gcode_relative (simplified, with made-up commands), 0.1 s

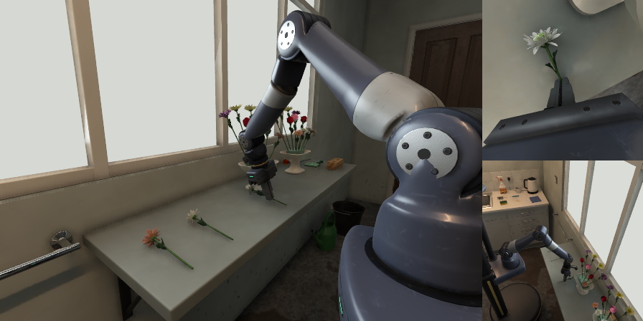R 404 -381 27, -25 -19 -95, -31 -91 27, 3. Base. Camera 205 390 324, 36 -91 -21, -93 -37 0

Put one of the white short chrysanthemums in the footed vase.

G91 G1 X-0.5 Y-0.4 Z13.8 A-0.5 B-3.7 C0.2 S5.0
